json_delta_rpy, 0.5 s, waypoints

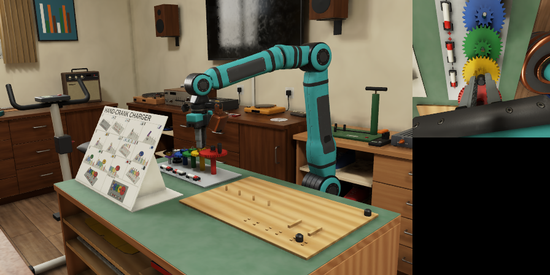R 656 -103 112, 0 1 -100, -94 -33 0, 17. Camera 1467 1043 446, -58 -79 -22, -80 60 -4

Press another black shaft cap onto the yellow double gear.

{"arm": {"position": {"x": -0.3, "y": 0.2, "z": -0.2}, "rotation": {"roll": 0.1, "pitch": 0.0, "yaw": -0.1}, "grip": 0.29}}
